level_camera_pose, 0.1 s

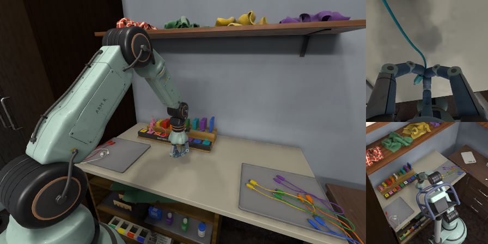R -23 494 706, 0 100 1, 44 1 -90, 3, tips 0 -14 132, 0 1 132, -11 6 131. Base. Camera 551, 0 40 92, 100 0 0
R494624426500600501544501410003t500500500i500500500m500500500 B500500500

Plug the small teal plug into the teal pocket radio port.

R494618426503600507545505411000t500507496i492494493m508496495
